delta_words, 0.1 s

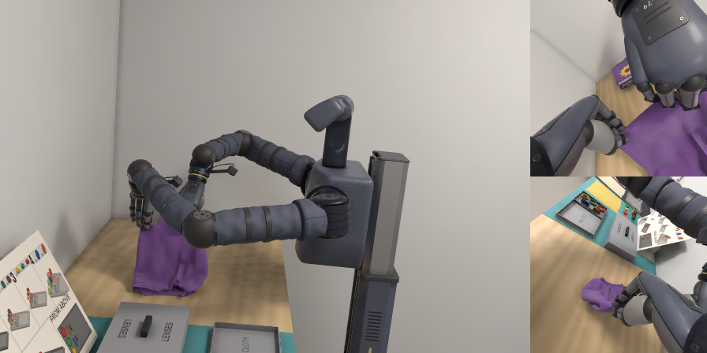R -168 555 1767, 0 99 14, -24 13 -96, 0, tips 12 39 125, 18 51 126, 4 51 126, -13 47 122, -27 49 109. L -304 559 1762, 0 100 8, 8 8 -99, 1, tips 14 -32 125, 19 -49 125, 3 -48 126, -12 -47 122, -28 -49 109. Base. Camera 1536, 2 21 98, 100 -9 0

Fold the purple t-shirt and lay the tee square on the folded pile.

R up 24 away 5 tipaway 2t505524490i501486494m500493496r500501500l500500500 L left 1 up 24 away 6 tipaway 2 close 1t503477492i501513495m502507497r500500500l500499500 B500500500
